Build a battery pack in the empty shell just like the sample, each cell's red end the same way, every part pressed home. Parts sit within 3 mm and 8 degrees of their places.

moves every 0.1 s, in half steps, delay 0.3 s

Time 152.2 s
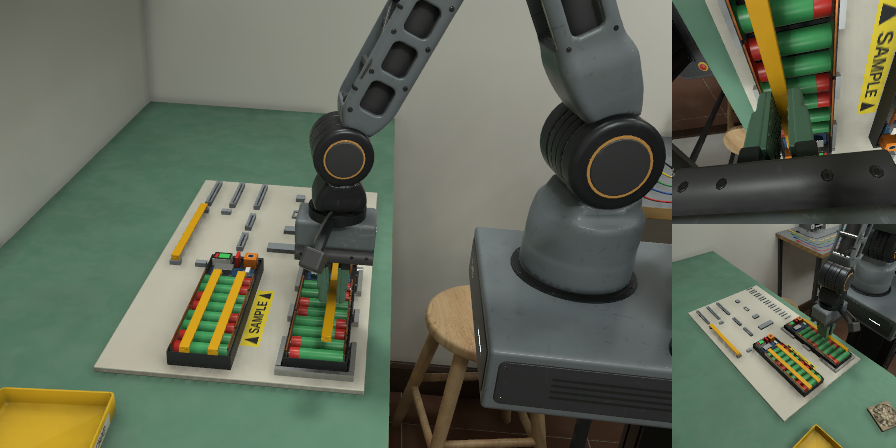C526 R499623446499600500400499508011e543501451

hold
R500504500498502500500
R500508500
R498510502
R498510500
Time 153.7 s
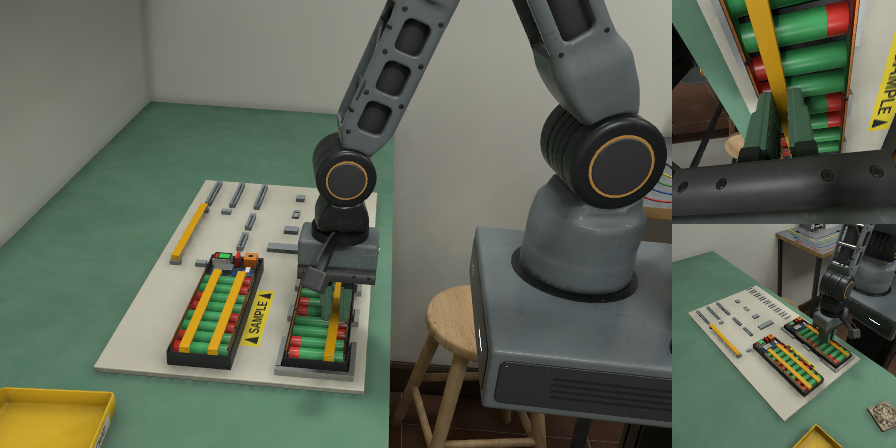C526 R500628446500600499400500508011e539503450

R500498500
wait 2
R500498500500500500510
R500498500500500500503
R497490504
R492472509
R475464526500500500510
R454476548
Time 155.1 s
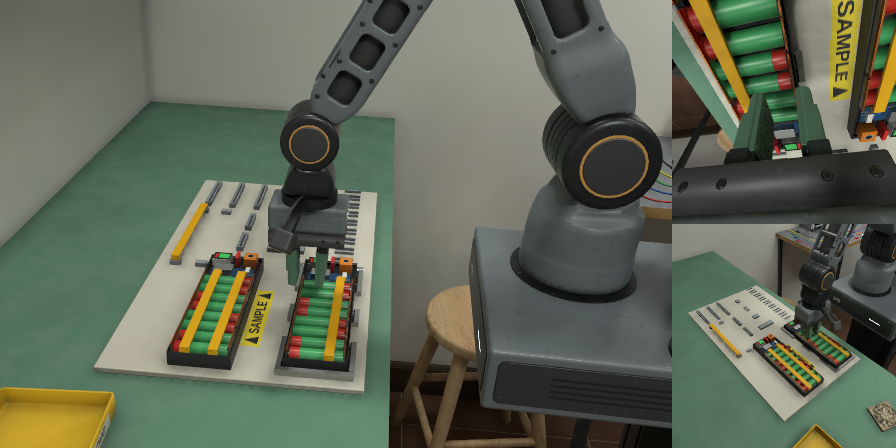C526 R486621460500600499400500508024e537504457

R425502579
R425502579
R427500579
R426500577
R426502577502500500500
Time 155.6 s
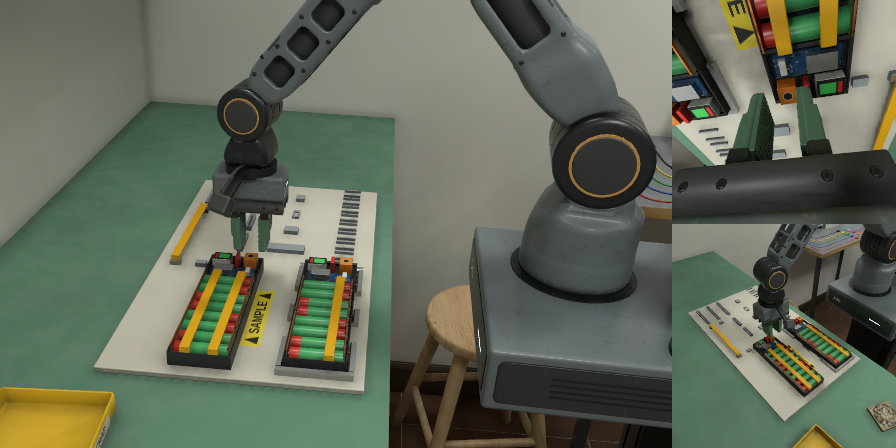C526 R468621480500600499400500508024e528511465

R430506576
R435512569
R449522551
R472530527
R490526508
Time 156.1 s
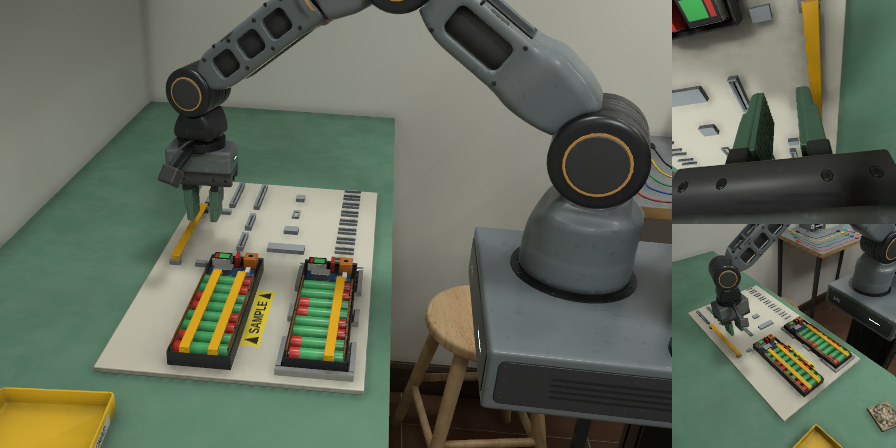C526 R448622501500600499400500508024e517526476

R498512502
hold
hold
hold
R500508498
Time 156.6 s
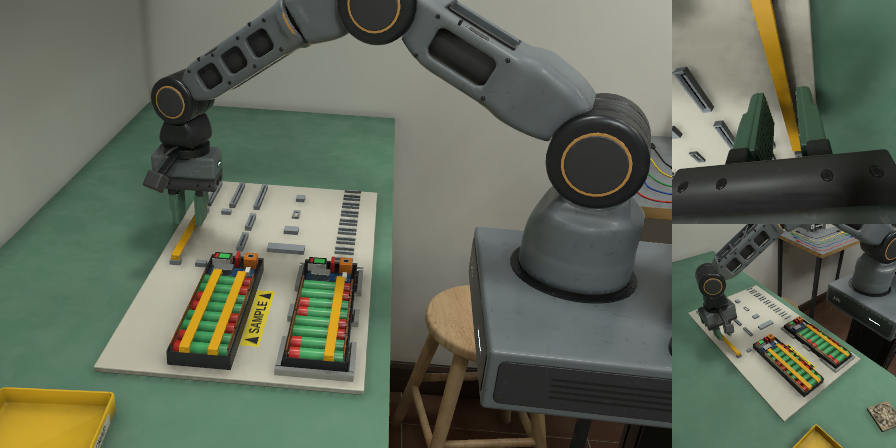C526 R443627507500600499400500508024e512536480

R500516498
R500518498
R500514500
R500508500
hold
hold
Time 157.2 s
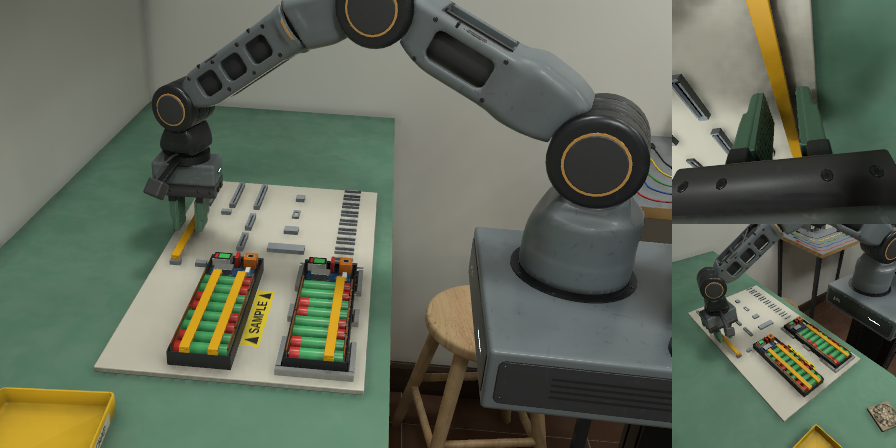C526 R443630507500600499400500508024e511537480

R500500500500500500477
hold
hold
hold
hold
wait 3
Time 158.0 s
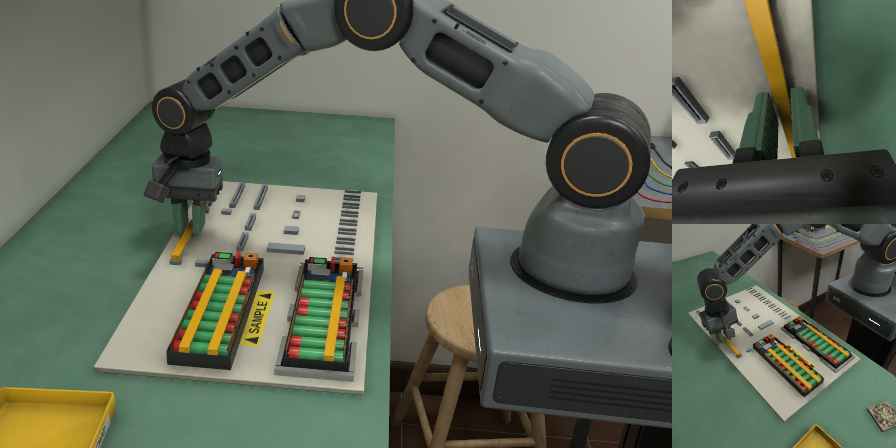C526 R443631507500600499400500508012e511538480

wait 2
R500480500
R503462496
R519452475
R538454452
R554470433
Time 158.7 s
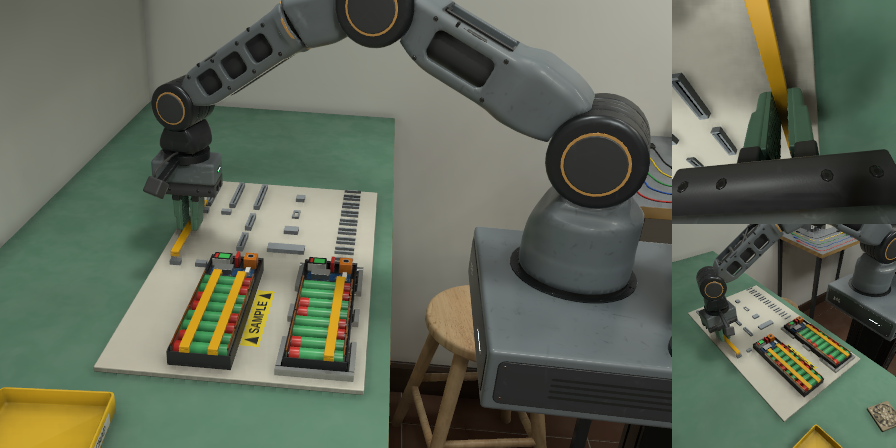C526 R443627507500600500400500508011e512535480

R562490425500500500500
R565498419
R567498417
R567500419
R567500419
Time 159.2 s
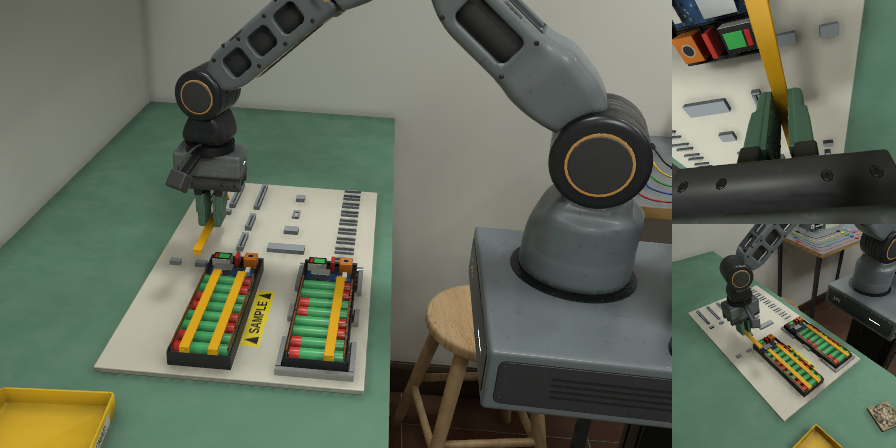C526 R458620488499600500400499508011e522518470

R567500419
R567500419
R565500419
R565500421
R559504426
